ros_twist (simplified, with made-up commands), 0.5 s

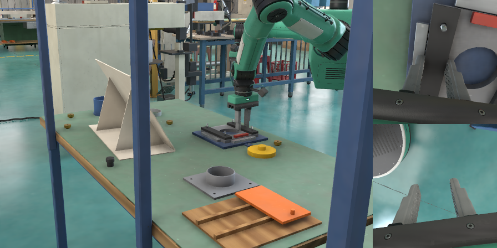R 444 -139 922, 1 0 -100, 99 -12 1, 42. L 379 300 816, -1 -1 -100, 69 72 -1, 29. Base. Camera 211 1824 1262, 23 -93 -28, -97 -25 1

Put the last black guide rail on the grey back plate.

right_twist: {linear: {x: 0.000, y: 0.000, z: 0.000}, angular: {x: 0.00, y: 0.00, z: 0.00}}
right_gripper: {position: 0.042}
left_twist: {linear: {x: -0.001, y: 0.001, z: -0.001}, angular: {x: 0.00, y: 0.00, z: 0.01}}
left_gripper: {position: 0.043}
cmd_vel: {linear: {x: 0.000, y: 0.000}, angular: {z: 0.000}}
